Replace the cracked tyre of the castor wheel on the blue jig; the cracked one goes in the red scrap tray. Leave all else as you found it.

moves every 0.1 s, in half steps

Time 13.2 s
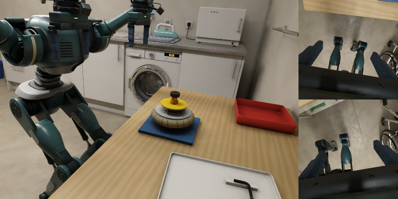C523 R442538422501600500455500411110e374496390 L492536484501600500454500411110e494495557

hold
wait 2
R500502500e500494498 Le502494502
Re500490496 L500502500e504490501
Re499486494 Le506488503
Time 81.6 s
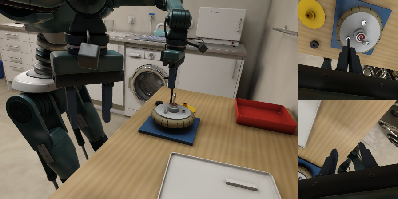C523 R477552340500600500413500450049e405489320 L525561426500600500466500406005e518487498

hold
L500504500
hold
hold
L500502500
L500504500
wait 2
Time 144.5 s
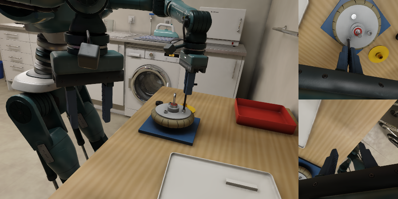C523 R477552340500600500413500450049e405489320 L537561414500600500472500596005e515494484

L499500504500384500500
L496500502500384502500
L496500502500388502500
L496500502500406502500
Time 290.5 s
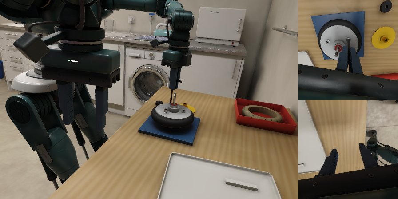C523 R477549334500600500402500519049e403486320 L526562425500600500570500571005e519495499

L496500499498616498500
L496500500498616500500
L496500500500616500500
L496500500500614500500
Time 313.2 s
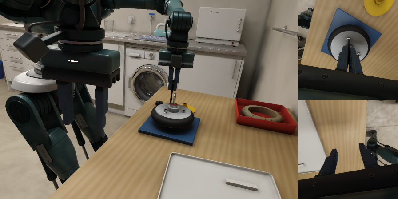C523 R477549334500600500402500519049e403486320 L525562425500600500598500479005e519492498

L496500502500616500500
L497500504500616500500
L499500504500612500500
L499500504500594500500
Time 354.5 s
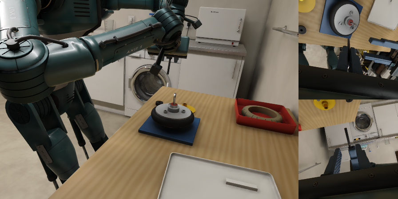C523 R520535425516550585402500519033e453526334 L521538438491587451483450415005e513492539

hold
R500500500
R501504508
R503514524
R506520535
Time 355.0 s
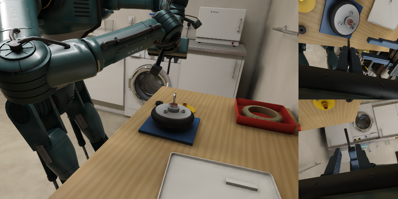C523 R520537427516550585402500519033e454527335 L521538438491587451483450415005e513492539

R507524539
R507524537
R506520535
R503514526
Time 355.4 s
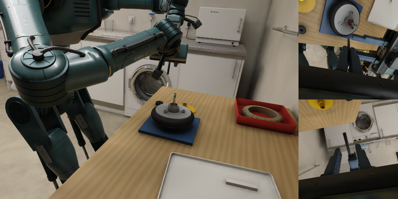C523 R522542436516550585402500519033e458531340 L521538438491587451483450415005e513492539

R501506512
R500502502
hold
R500500498500500500467
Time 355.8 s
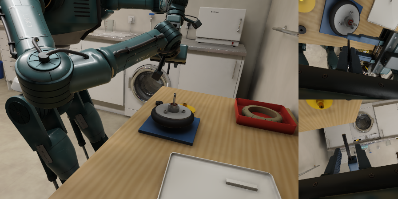C523 R522543437516550585402500519033e459531341 L521538438491587451483450415005e513492539

hold
R500500500
hold
hold
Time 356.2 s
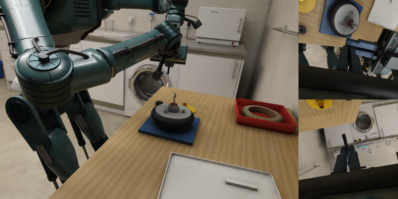C523 R522543437516550585402500519006e459531341 L521538438491587451483450415005e513492539

hold
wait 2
L500500500500500500519
hold
hold
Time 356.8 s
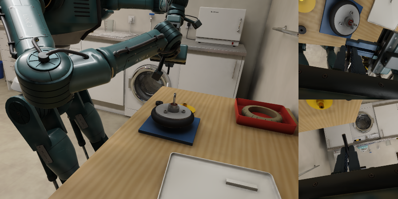C523 R522543437516550585402500519006e459531341 L521538438491587451483450415018e513492539

hold
hold
hold
L501490506
L504470516
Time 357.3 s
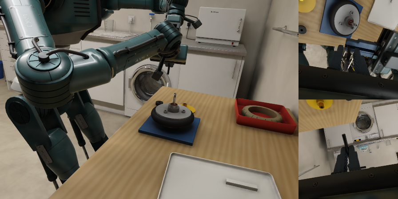C523 R522543437516550585402500519006e459531341 L521537439491587451483450415024e513492539

L512460529502498500520
L521466538508498499500e490470517
L535500538520496500500e500476498
L553552534534492498500e514490466
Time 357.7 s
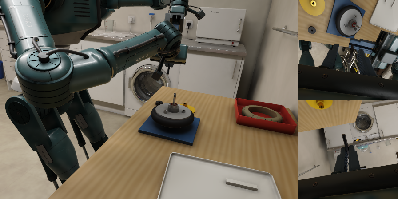C523 R522542437516550585402500519006e459531341 L526532446492590457485457411044e512487542

R499496490e497490490 L562590529544490495500
R497484472 L566598528546490494500
R485478447496500500500 L560600527543490493500
R472484421486500504500 L549604522537490493500
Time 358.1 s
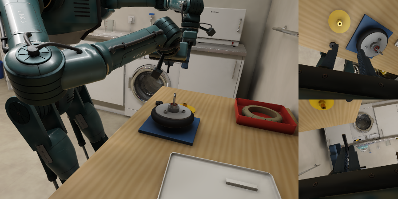C523 R521540431516551584402500519006e456528336 L540552453497599488491488401044e517488529

R462494402478500505500 L534608516526492495500
R455506397470500506500 L519610508
R451512395467498506500 L506598503502500498500
R450514393467498508500 L500574502
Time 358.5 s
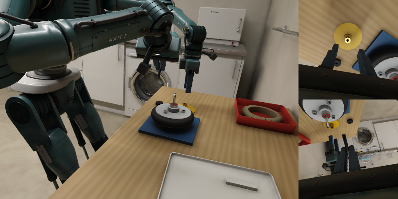C523 R511540409515568572402501519006e443518326 L545575455499600500494500400044e518498521

R450516391467500508500 L500544500
R448514394467500508500 L500516498
R448514394465500506500
R450514391465500506500 L500500500
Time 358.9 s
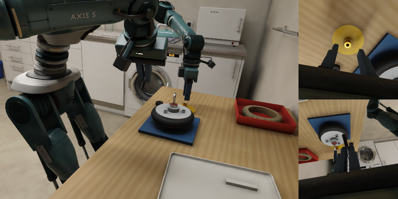C523 R500544385511584553402501519006e429507320 L545581455500600500494500400044e518501521

R450514391467498508500
R450512391467498508500 L500500500
R450510391465500508500
R448510392465500506500
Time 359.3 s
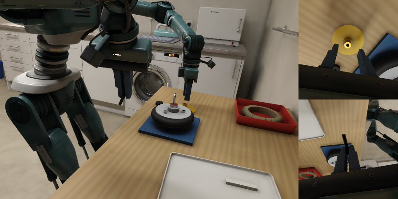C523 R490546361506595530402500519006e416497318 L545581455500600500494500400044e518502521

R450512393467500506500
R451510395469500508500
R458508408473500507500
R467506432478500505500
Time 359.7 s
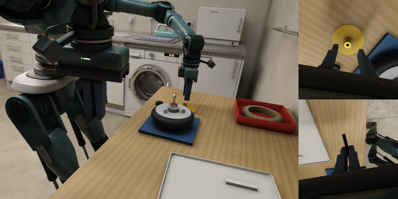C523 R479548339501600507402500519006e405488320 L545581455500600500494500400044e518501521

R481502460486500502500
R492500483494500501500
hold
hold
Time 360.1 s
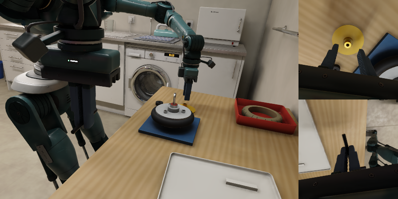C523 R477549334500600500402500519006e403486321 L545581455500600500494500400044e518501521

hold
hold
hold
R502500502
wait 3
L500514500
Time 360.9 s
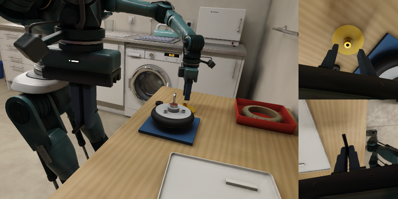C523 R477549334500600500402500519006e403486320 L545581455500600500494500400044e518501521

L500528500
L500538502
L500542502
L500540500
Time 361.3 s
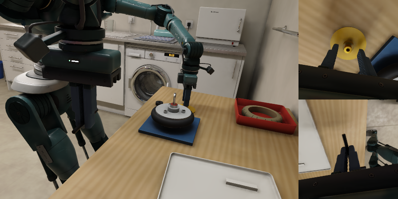C523 R477549334500600500402500519006e403486320 L545588455500600500494500400044e518506519

L500534500
L500518500
hold
hold
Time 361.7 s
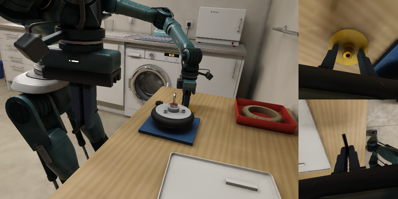C523 R477549334500600500402500519006e403486320 L545593455500600500494500400044e517508518

L500500500500500500496
hold
L500500500500500500496
hold
